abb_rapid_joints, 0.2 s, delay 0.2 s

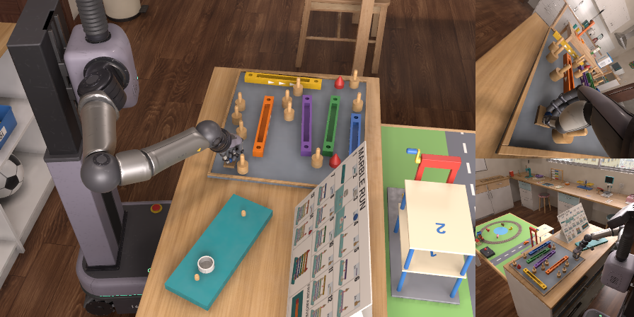R joints 107 88 60 129 -88 -44 -16, 388 -182 851, 0 0 -100, 60 80 0, 5, tips 12 29 105, 17 48 105, 3 47 106, -9 34 56. Torso joints 712. Base. Camera 422 -1283 1961, -1 70 -71, 100 -3 -3
MoveAbsJ [107.3,87.6,60.3,129.3,-87.6,-44.0,-16.2], vmax, fine, tool0;
g_MoveTo 5.4;
Set_thumb [12.3,29.5,104.6];
Set_index [17.2,48.2,104.9];
Set_middle [3.1,46.7,105.5];
Set_ring [-8.6,34.0,55.6];
Set_torso [711.8];
Set_base [0.0,0.0,0.0];

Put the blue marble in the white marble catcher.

MoveAbsJ [111.8,89.1,63.9,130.5,-83.4,-50.5,-15.2], vmax, fine, tool0;
g_MoveTo 0.0;
Set_thumb [12.4,35.1,103.5];
Set_index [18.2,46.2,105.6];
Set_middle [4.1,50.0,104.2];
Set_ring [-8.6,34.0,55.7];
Set_base [-0.2,0.2,0.0];
